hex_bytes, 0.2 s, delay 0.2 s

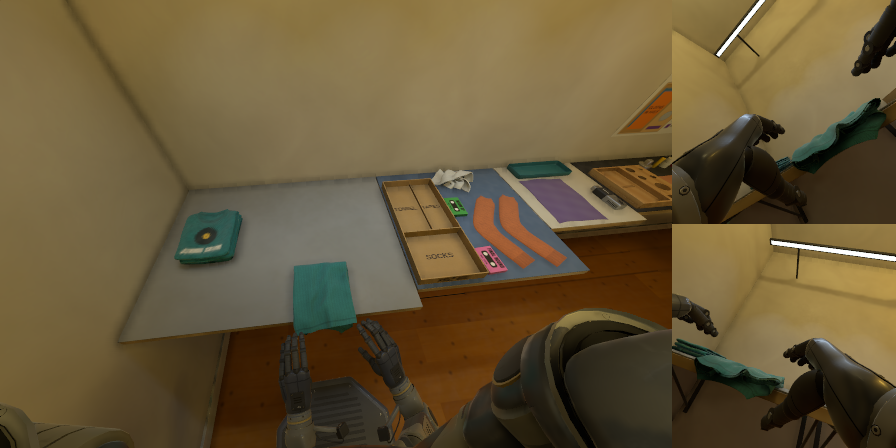R 77 725 174, -60 32 73, -5 -93 37, 95, tips 15 -8 124, 21 102 126, 4 102 125, -12 102 122, -27 98 106. L -99 725 147, -16 37 92, 5 93 -37, 94, tips 15 8 124, 21 -101 126, 4 -101 125, -13 -102 121, -28 -99 105. Base. Camera 740, 0 76 65, 100 0 0

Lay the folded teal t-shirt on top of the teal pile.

80A7F789680080080003580080080080080080080080080080080080080080080080280789280080080005C800800800800800800800800800800800800800800800800800800
